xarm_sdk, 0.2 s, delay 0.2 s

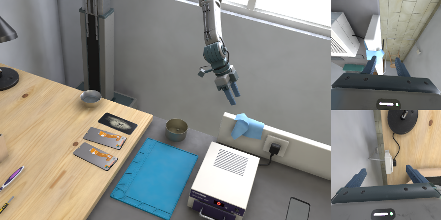R 725 -239 284, 0 0 -100, 0 100 0, 110. L 355 902 164, 3 57 -82, -100 5 0, 51. Camera 1561 995 1060, -73 -23 -65, -37 92 9
right.set_servo_cartesian([724.5, -238.7, 284.3, -179.9, -0.1, 180.0])
right.set_gripper_position(850)
left.set_servo_cartesian([354.7, 901.8, 164.0, 179.7, 35.1, -93.2])
left.set_gripper_position(396)

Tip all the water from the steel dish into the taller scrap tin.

right.set_servo_cartesian([724.4, -239.0, 284.4, -179.9, -0.1, 180.0])
left.set_servo_cartesian([368.1, 837.2, 125.6, 179.6, 35.1, -113.0])
left.set_gripper_position(847)
